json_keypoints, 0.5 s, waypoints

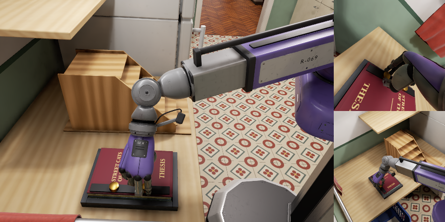R 455 465 63, 0 -1 -100, -30 95 -1, 16, tips 15 31 122, 25 62 123, 6 62 123, -8 29 69, -17 31 58. Base. Camera 288 774 576, 29 -73 -62, -92 -40 4
{"arm": {"points": [455.4, 466.1, 183.1, 460.6, 448.0, 63.3, 449.8, 482.3, 63.0], "thumb": [15.4, 31.0, 122.1], "index": [24.5, 61.8, 122.7], "middle": [6.4, 62.1, 122.7], "ring": [-8.4, 28.5, 68.5], "little": [-16.6, 30.7, 58.5]}, "base": [0.0, 0.0, 0.000]}

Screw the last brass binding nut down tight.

{"arm": {"points": [455.7, 465.9, 183.1, 449.9, 456.7, 63.2, 461.4, 474.3, 63.1], "thumb": [17.9, 50.1, 115.0], "index": [21.9, 51.5, 119.9], "middle": [6.0, 54.3, 119.7], "ring": [-8.3, 28.3, 63.0], "little": [-16.5, 30.9, 58.2]}}
